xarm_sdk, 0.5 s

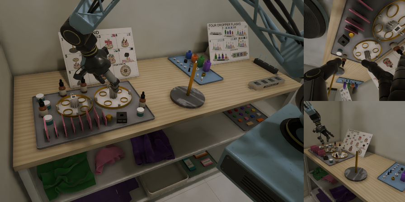R 724 256 195, 11 -39 -91, 97 25 1, 57, tips 0 -49 176, 30 125 157, 0 31 178, -30 125 157. Camera 40 601 684, 60 -53 -60, -60 -79 10
arm.set_servo_cartesian([724.3, 255.8, 195.3, 179.2, 24.1, 103.9])
arm.set_gripper_position(317)
arm.move_thumb(0.0, -49.0, 175.9)
arm.move_index(30.3, 125.1, 156.7)
arm.move_middle(0.0, 31.1, 178.0)
arm.move_ring(-30.3, 125.1, 156.7)

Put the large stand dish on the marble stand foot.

arm.set_servo_cartesian([835.9, 174.3, 172.5, 178.3, 31.4, 82.2])
arm.set_gripper_position(183)
arm.move_thumb(0.0, -32.0, 174.0)
arm.move_index(30.3, 123.1, 158.2)
arm.move_middle(0.0, 17.1, 174.5)
arm.move_ring(-30.3, 123.1, 158.2)
